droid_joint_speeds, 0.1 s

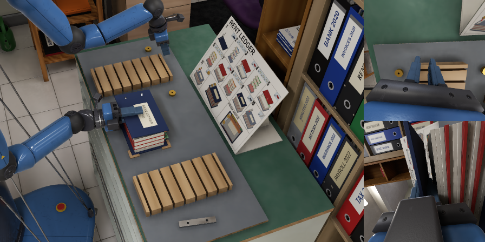R joints -58 -5 81 77 47 19, 460 94 112, 98 22 0, 0 0 -100, 16. L joints 29 20 83 0 -89 159, 548 471 78, 22 12 -97, 15 -99 -9, 22. Torso joints 803. Base. Camera 532 -982 1309, 5 66 -75, 100 -1 5

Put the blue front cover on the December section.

[0.00, -0.01, 0.04, 0.03, 0.00, -0.04, 0.74, 0.00, 0.00, 0.01, 0.00, 0.00, 0.00, 0.77, 0.000, 0.000, 0.000, 0.00]
